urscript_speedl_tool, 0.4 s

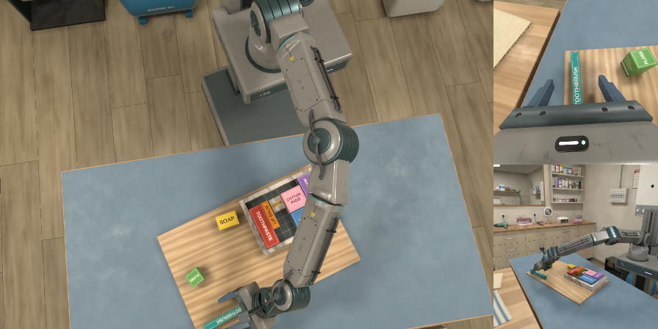R -47 1050 -193, -63 70 -34, -47 0 88, 84. Base. Camera 1105, -1 98 20, 100 1 0

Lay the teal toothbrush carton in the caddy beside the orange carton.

speedl(in_tool([-0.013, 0.001, 0.020, 0.00, 0.00, 0.00]), a=5)
rq_move(61)
set_base([0.000, 0.000, 0.000])
